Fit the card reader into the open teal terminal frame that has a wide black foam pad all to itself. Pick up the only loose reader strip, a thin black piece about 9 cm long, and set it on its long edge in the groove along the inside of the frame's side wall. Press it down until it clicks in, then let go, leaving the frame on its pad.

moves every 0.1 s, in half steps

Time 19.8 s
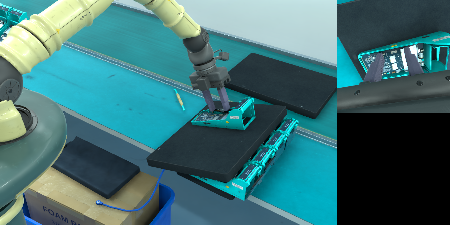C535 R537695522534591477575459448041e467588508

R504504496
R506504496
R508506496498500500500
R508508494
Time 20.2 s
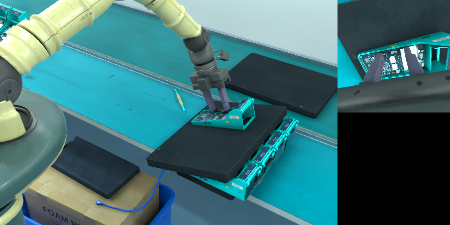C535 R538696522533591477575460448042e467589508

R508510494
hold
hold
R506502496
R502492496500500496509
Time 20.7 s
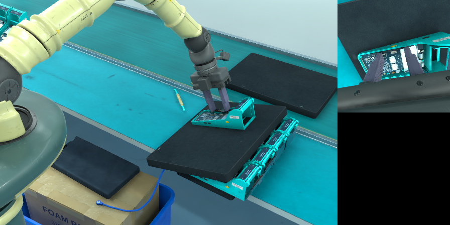C535 R538695522533592477576460448042e468589507

R496476496506496492500
R484462496514492488529
R474454493524486482500
R472456491532482479510
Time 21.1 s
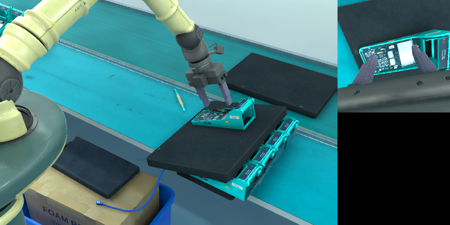C535 R535689521542590489575458449070e462577507

R474462491528486481500
R482472492518490488500
R490488498510494494500
hold
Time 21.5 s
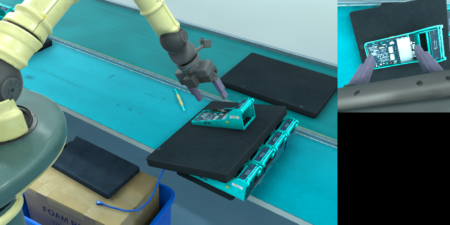C535 R531683520551586506575459449080e456568505

hold
hold
R504506502494504506505
R510514504488508514516
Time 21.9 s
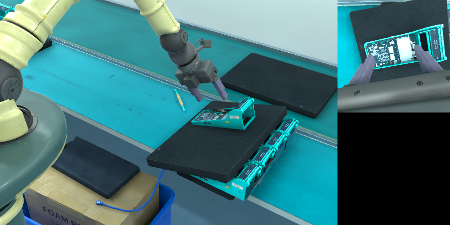C535 R531683520550587504575459448081e457569505

R520524506480512522500
R522530506477514528506
R522532506479514526500
R520530508482512520500
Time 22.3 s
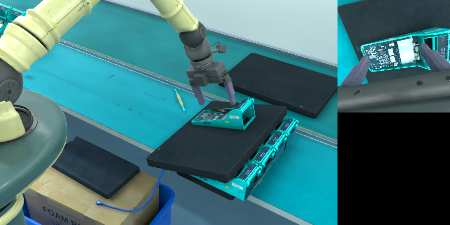C535 R536689521533594486577465447102e468578502

R512522506490506510500
R508514504496502504500
R504506500
hold
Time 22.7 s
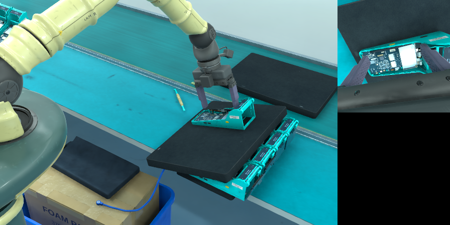C535 R538693522527594481577467446102e472585502

hold
hold
R500504500
R502510500
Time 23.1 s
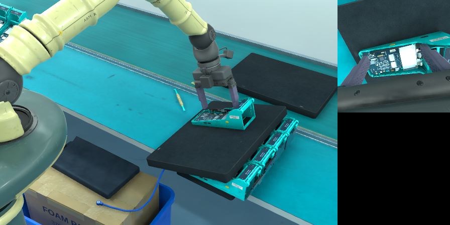C535 R538694522527594481577467446102e472585503

R502514498
R502514496502498500500
R502510498
R502508498
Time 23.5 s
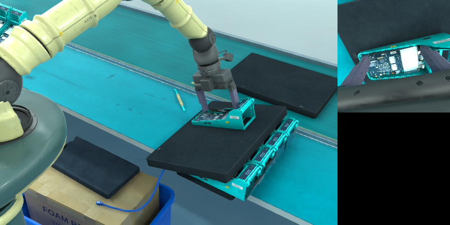C535 R538696522528594482578466447102e472587503

hold
R502508498500500502487
hold
hold
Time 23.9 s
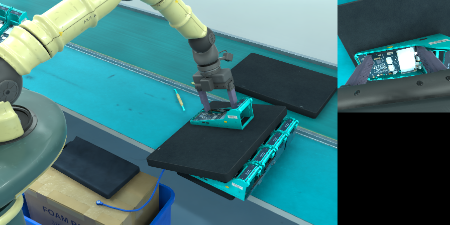C535 R538696522529594481577466447089e472587503

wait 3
R498500498
R496494500
R494486502
R494482504500500502491
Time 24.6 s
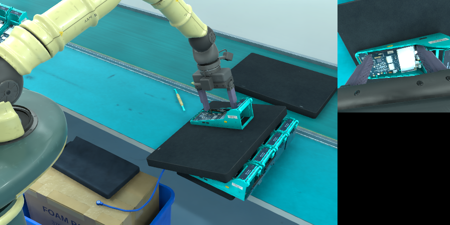C535 R538695522528594481578467447089e472586503

R496488502500500500500
R498498502498500498485
R496500502496502496500
R494502504496502496485
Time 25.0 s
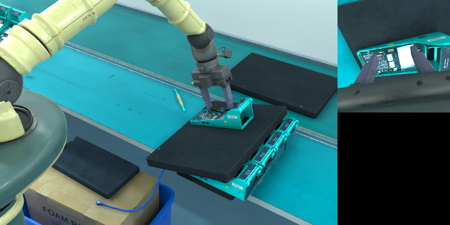C535 R537693522529594480577465447065e470585504

R494502504496500494500
R496502502496500494491
R496502502498500496500
R496502502498500496500
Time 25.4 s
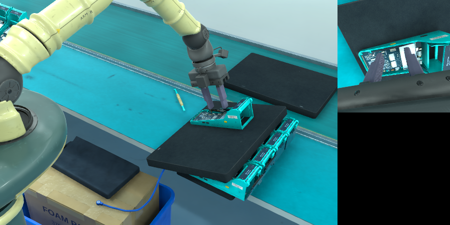C535 R536694523532592478576461448041e467586507

R498500500
hold
hold
R502506500498500500500
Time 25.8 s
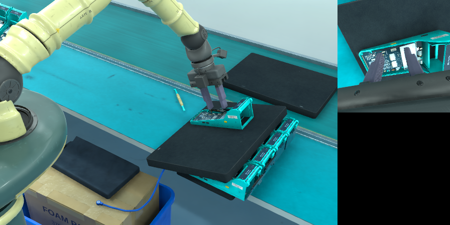C535 R536694523533591477575459448041e466587508

R504512500
R504514498498502500500
R504510498
R502508498
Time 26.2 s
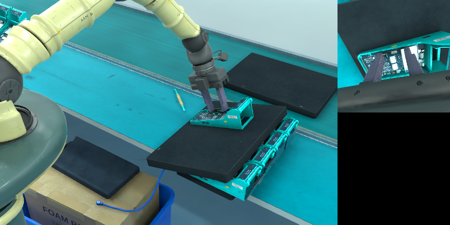C535 R536696523533591475575459448041e467590508

R502506498
R502506498
hold
hold
R498498500
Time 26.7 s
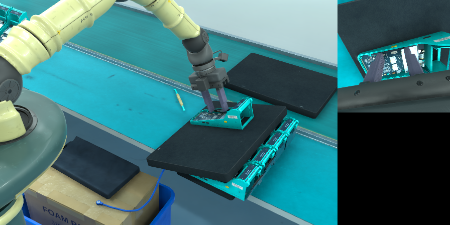C535 R537697523533591476575459448041e467590508

R496490500502500498510
R490472500508496494500
R484458496516490488521
R478454492524486482500
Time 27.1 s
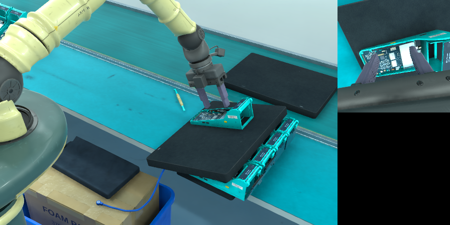C535 R535693523537591480574459448061e464582508

R474456489530484479509
R476462490526486481500
R484472492520490488500
R494486496510494494500
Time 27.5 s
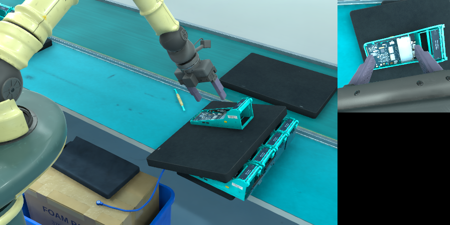C535 R530684521551586504574459448080e455570507

hold
R500500500
hold
R502502500498502502486
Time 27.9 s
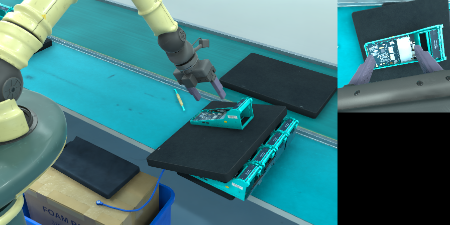C535 R530683521551586505575459448080e454569507

R510514504490506508500
R518528508482510514478
R524538512474514521500
R526542511470518525496
